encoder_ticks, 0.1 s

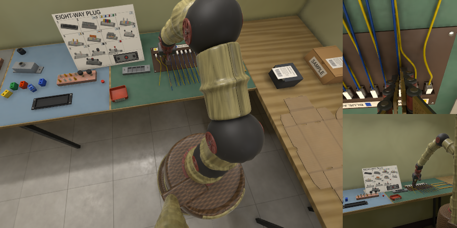R joints 12 4 44 87 -11 18 18, 673 -148 32, 44 -15 -89, 34 94 0, 1. Torso joints 29. Base. Camera 28 162 736, 37 -20 -91, -47 -88 0
2179,2090,2546,3041,1918,2254,2254,1,29,0,0,2048

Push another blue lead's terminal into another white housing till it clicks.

2180,2098,2546,3033,1919,2251,2252,0,29,0,0,2048
